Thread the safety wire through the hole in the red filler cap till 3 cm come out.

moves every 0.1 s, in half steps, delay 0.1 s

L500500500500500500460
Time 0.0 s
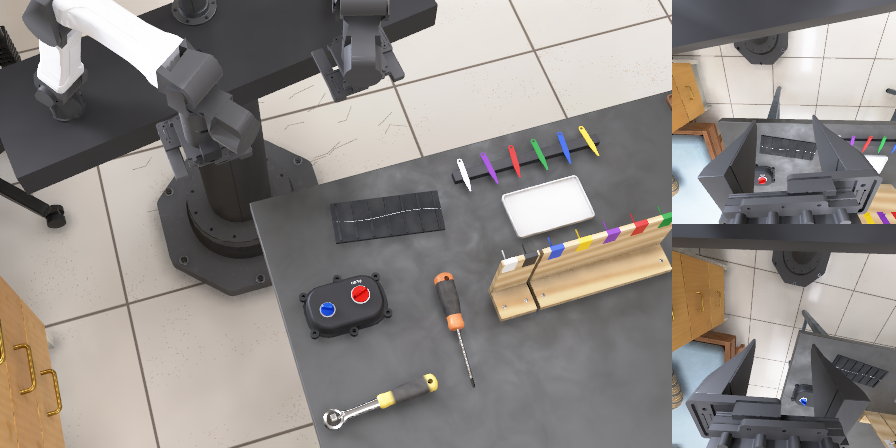C565 R444826441500600500589500545075 L502826476500600500589500545075

R516508482496500495500 L507508488503510500460
R540522452491498488500 L515520469504524501460
R561532431485496484500 L520530455507536500475
R567534423483496483500 L524532451508540499500
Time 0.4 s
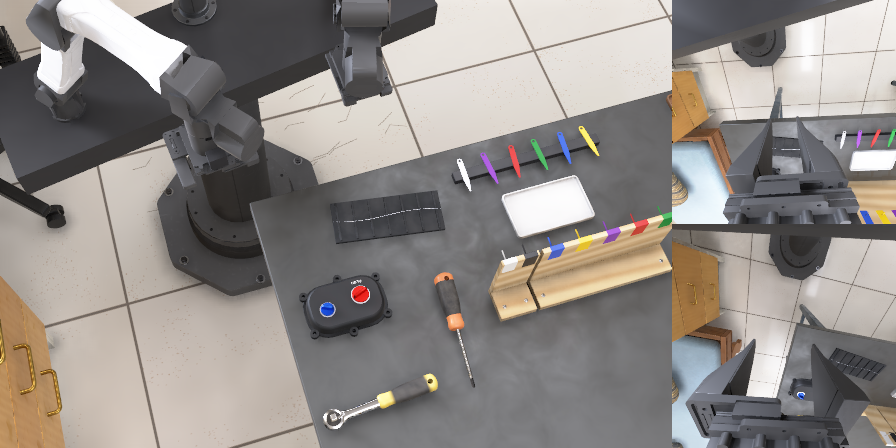C565 R450830434507600494588496547075 L505829471500600503595499532024

R564532420483498483500 L524532451507540498500
R561532418483498483500 L524530451507540498500
R558534414482498484500 L524530453507540498500
R558534411480498483500 L524530453507540498500
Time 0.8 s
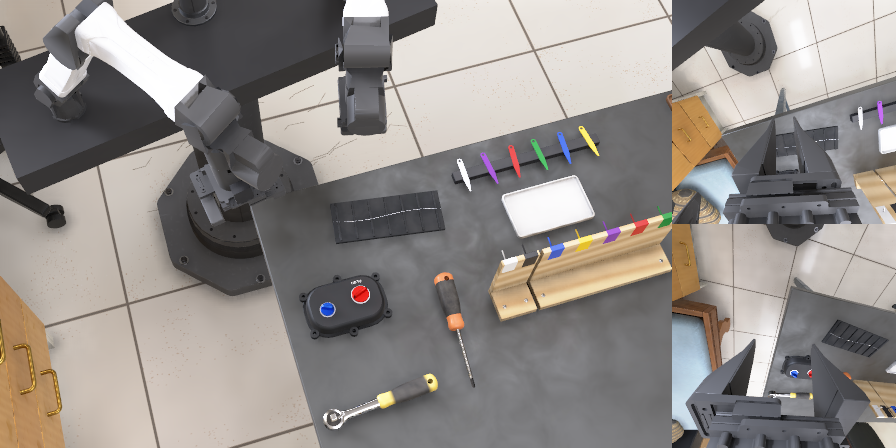C565 R463836418520597483587491549075 L509835461503600506600497504024

R555532412480498483500 L524530458508540496500
R551530411479498485500 L525530459508540496500
R547530406479498485500 L525530459508540496500
R546530404478500486500 L522530459506540495500
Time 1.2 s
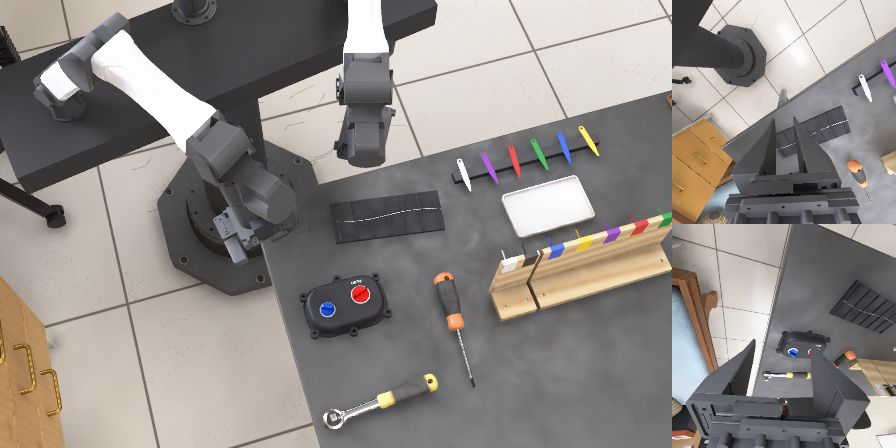C565 R472841402530591471585489551075 L513841453507599509598495479024

R541530404478500486500 L520530460506540495500
R538530404478500486500 L519530464508540493500
R536528400475500487500 L519530464506542492500
R532528399474500488500 L518528466505542494500
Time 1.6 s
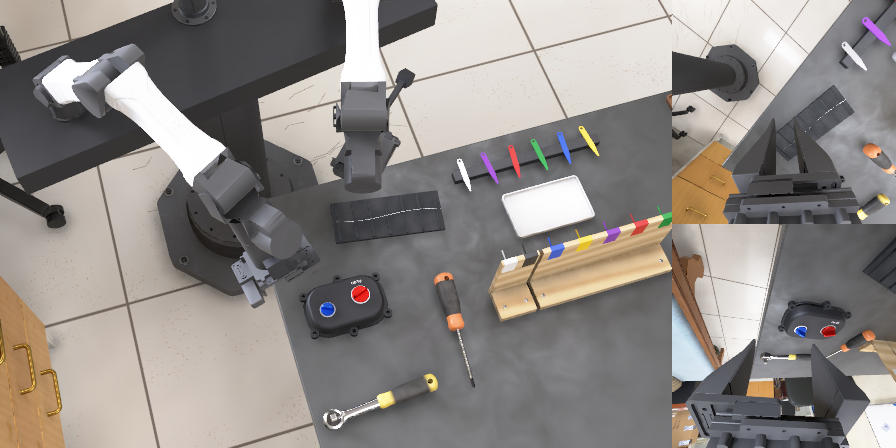C565 R482847381540580456584488554075 L518847445515598510586492450024

R525524409477500491500 L516528465505540494500
R517520426482502491500 L516528465505540494500
R508514452488502493500 L516528465503540492500
R502510477 L516528465503542492500
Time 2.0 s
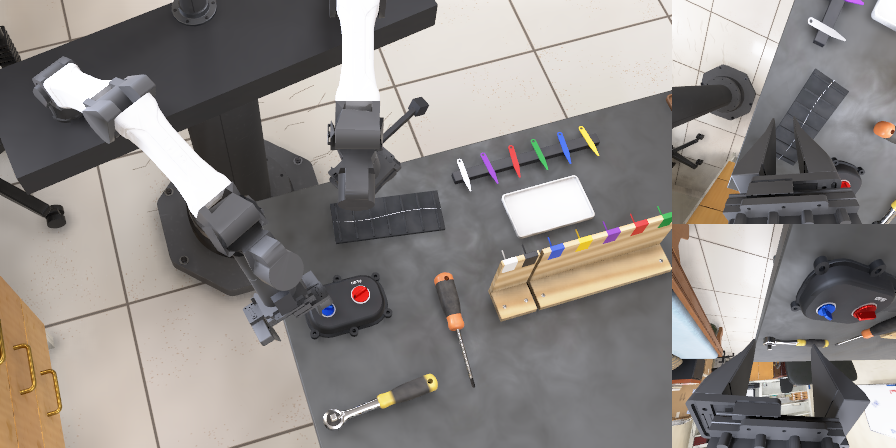C565 R486851367544571446583490555075 L521851439521598508571490430024

L515528466502540491500
L514528471502540491500
L515528473503540492500
L513526475503542492500
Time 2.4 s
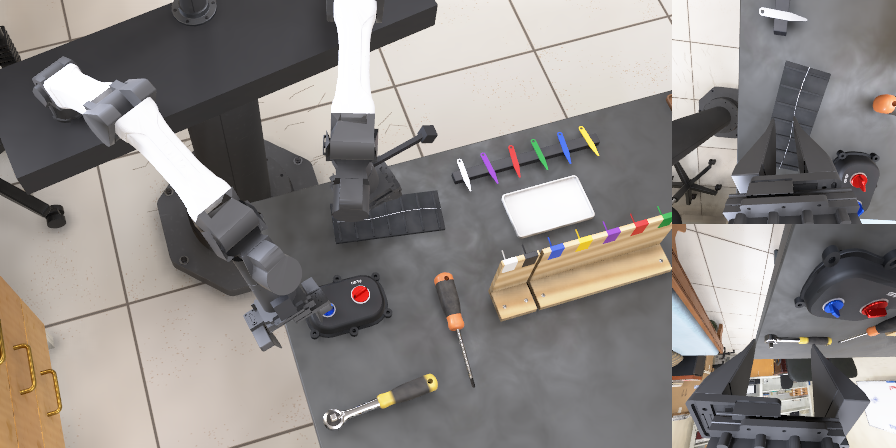C565 R486851365545570445583490555075 L524857432528596501546488412024

L511520476500538493500
L509516482499530494500
L505506486498518496500
L499498492497510498500
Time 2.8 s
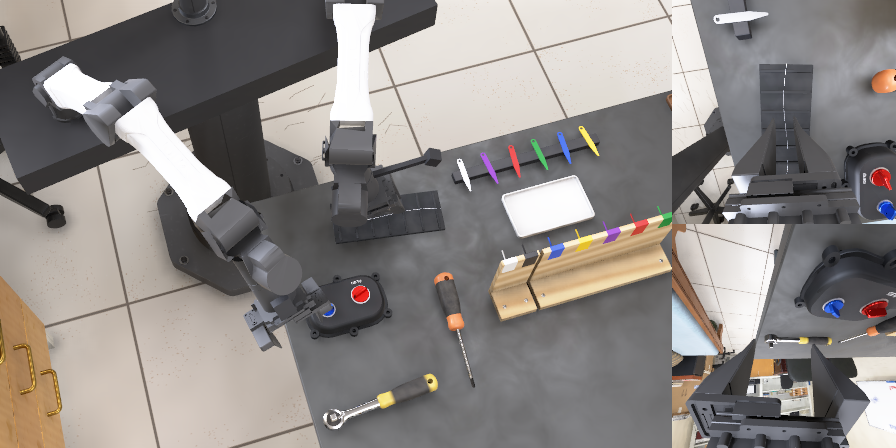C565 R486851365545570445583490555075 L526862428531595496526487404024

hold
R500506497
hold
L500494500498500499492
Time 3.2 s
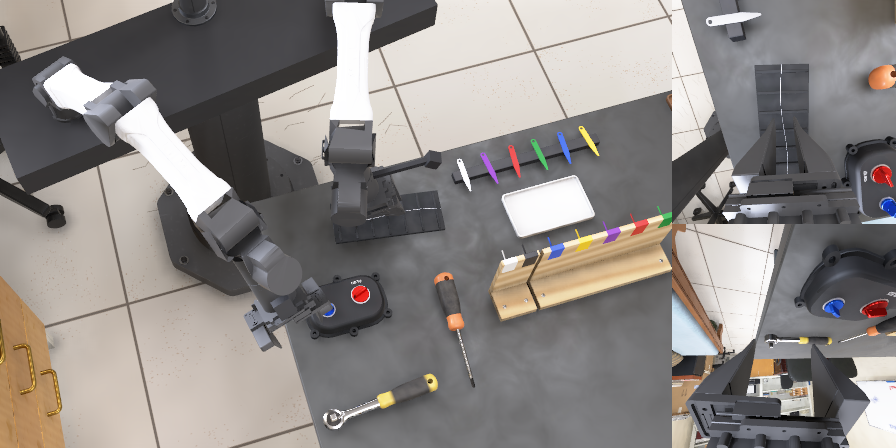C565 R486851365545570445583490555075 L526862428531595495525486404024

L498502499
L497512498500496500500
L497518498500494500500
L494522498500494500500
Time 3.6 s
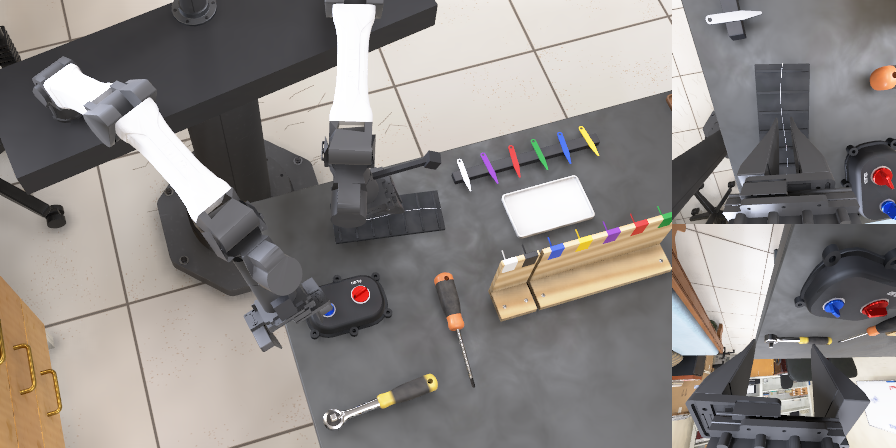C565 R486851365545570445583490555075 L526863427531595495527486405016

L496526502501496498500
L498528503
L498524503
L499518502
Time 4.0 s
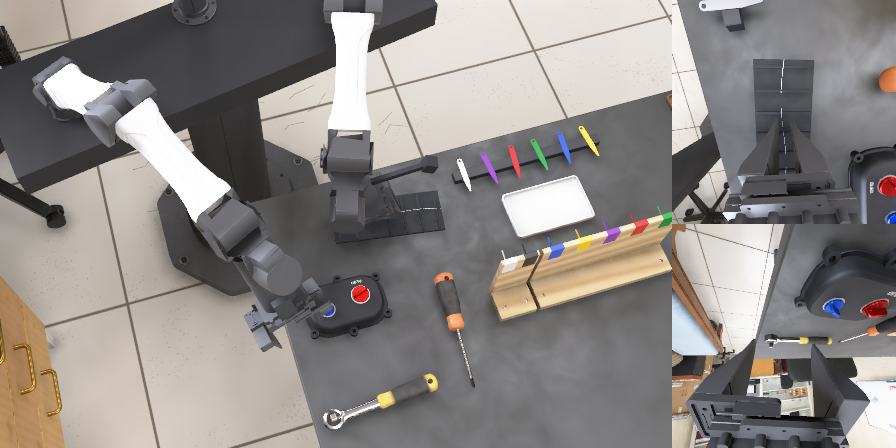C565 R486851365545570445583490555075 L525867427532595496529486405016

L499512502
hold
L500506503503500500484
hold
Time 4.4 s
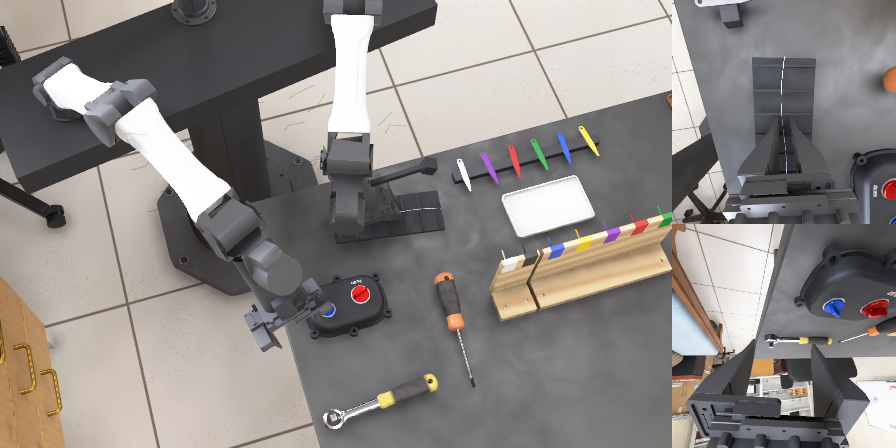C565 R486851365545570445583490555075 L526868428532595496529486405012

hold
hold
L498506499500500500500
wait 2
L497480498
L494454495
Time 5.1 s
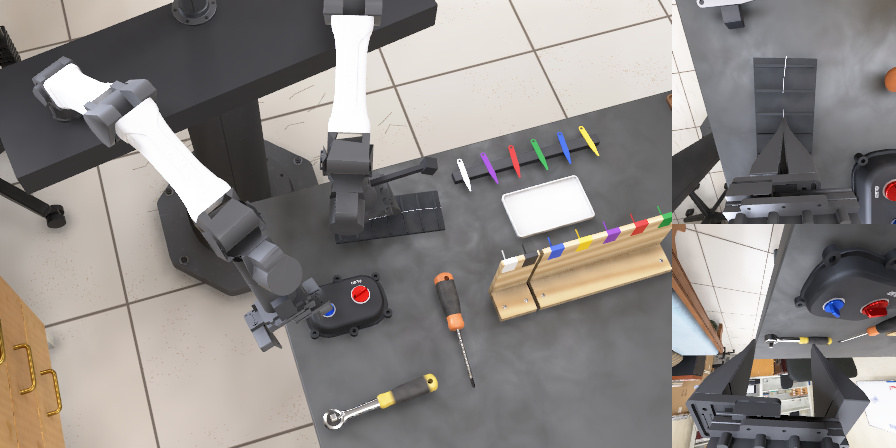C565 R486851365545570445583490555075 L525868428532595496529486405000

L488438489
L482438484
L483456485
L492482494
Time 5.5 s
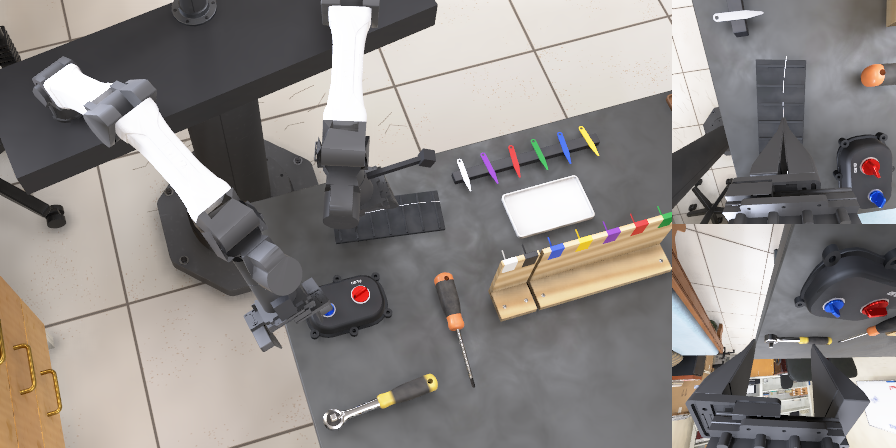C565 R486851365545570445583490555075 L522856425532595496529486405000

hold
hold
L486500492493512500500
L475496484486524499500
L467490483480530500500
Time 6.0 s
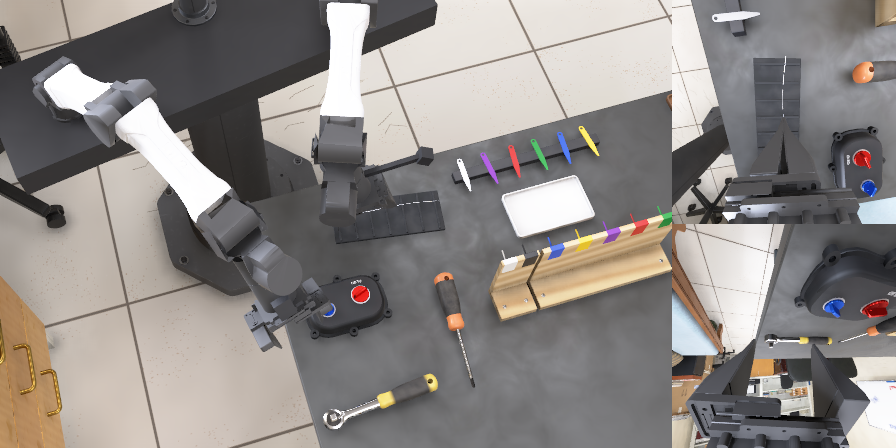C565 R486851365545570445583490555075 L522855424532595493526484405000

L464484478477530501500
L462482474476530502500
L460484473476532505500
L459490475478532506500
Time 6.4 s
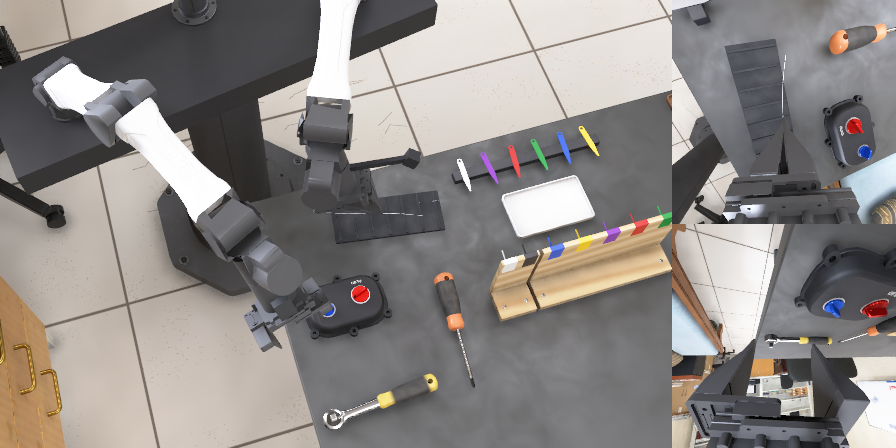C565 R486851365545570445583490555075 L515854420528592474507471405000

L456492475479532505500
L453494476478532506500
L455496477480532507500
L456498475481532509500
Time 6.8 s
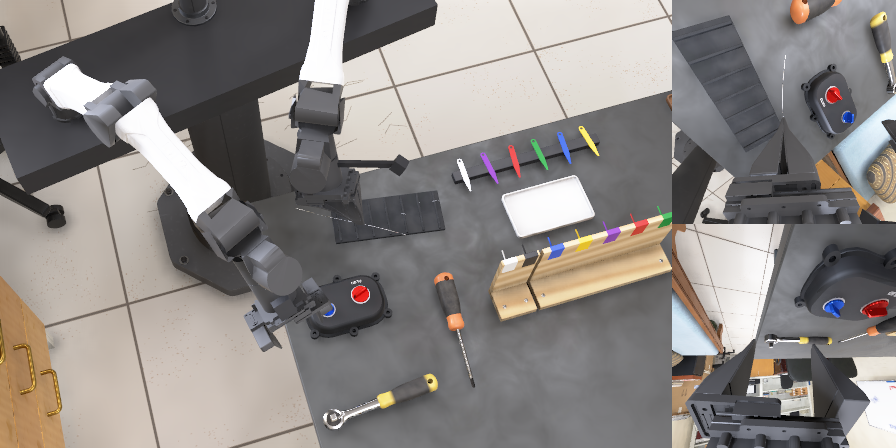C565 R486851365545570445583490555075 L506853415517588456488457410000

L457498474480532510500
L459500475480532510500
L458502476482532511500
L459504478482534511500
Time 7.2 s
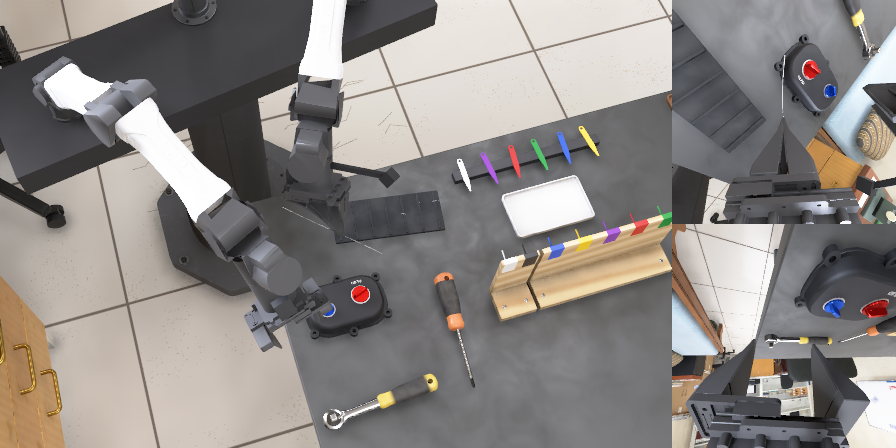C565 R486851365545570445583490555075 L499854410501582443473445421000

L464506478483532513500
L473506483484528511500
L480502483486524509500
L488506489490518507500
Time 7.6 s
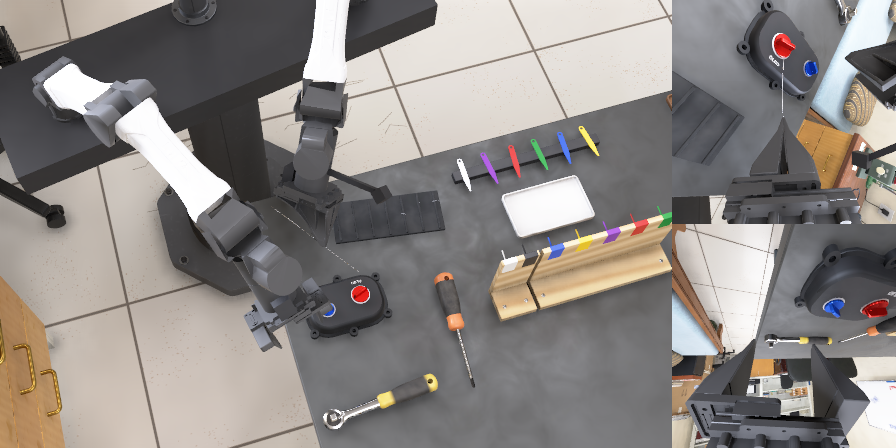C565 R486851365545570445583490555075 L491855406479573435461433437000

L492510494495514506500
hold
L499512502
hold
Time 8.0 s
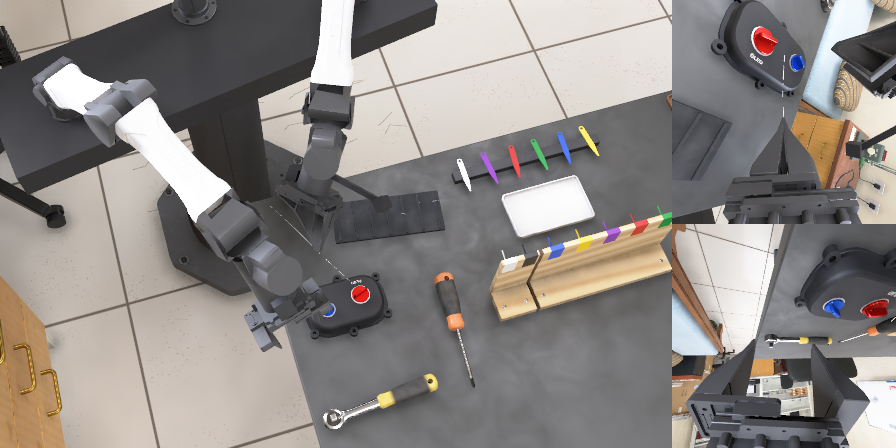C565 R486851365545570445583490555075 L489855404471570434459429443000

hold
L502506501
L502508501500502500500
L504512501501504506500
L508514499503508512500
